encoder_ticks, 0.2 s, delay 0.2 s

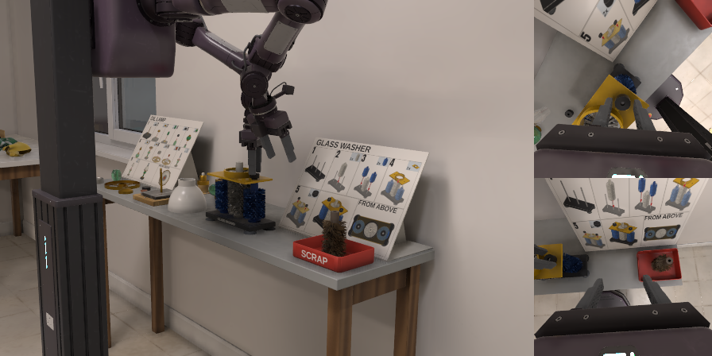R joints 89 72 -121 137 -50 -44 -39, 366 -231 996, 43 0 -90, 1 -100 0, 71. L joints 84 3 -115 79 -64 -1 -70, 445 -23 922, 0 0 -100, -83 -55 0, 38. Torso joints 872. Base. Camera -641 -1403 1221, 62 76 -18, 77 -63 1
3062,2865,672,3610,1478,1544,1599,71,3004,2086,737,2950,1322,2033,1256,38,872,0,0,2048

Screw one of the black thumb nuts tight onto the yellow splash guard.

3062,2865,671,3610,1478,1543,1600,71,2976,2082,742,2924,1325,2016,1321,38,872,0,0,2048
